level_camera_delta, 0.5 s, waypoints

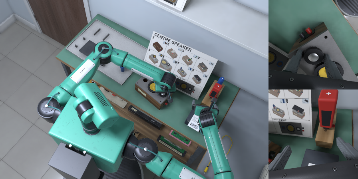R 404 1334 623, 17 65 74, 97 0 -22, 110. L 185 1401 726, 0 99 15, -100 0 -2, 53. Base. Camera 1506, 1 88 47, 100 -1 0

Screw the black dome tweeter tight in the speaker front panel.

R500500500 L500500501493418497500 B500500500
